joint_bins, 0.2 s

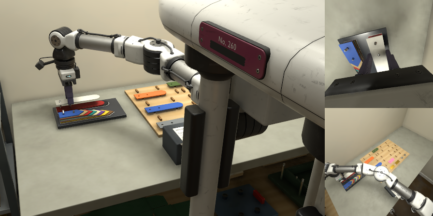R joints -2 94 -93 45 95 -91 -42, 870 281 57, -1 -1 -100, 100 -2 0, 39. Torso joints 615. Base. Camera -343 438 620, 82 -35 -45, -39 -92 1

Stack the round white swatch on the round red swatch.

128 126 128 127 127 129 128 69 128 128 128 128
